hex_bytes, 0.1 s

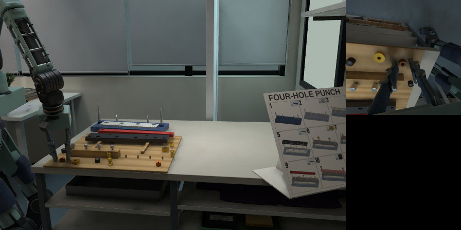R -403 405 1043, -6 96 27, -97 0 -23, 31. Base. Camera 439, -1 25 97, 100 2 0

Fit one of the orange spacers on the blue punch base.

8008008007FB7FF7F2FFF800800800
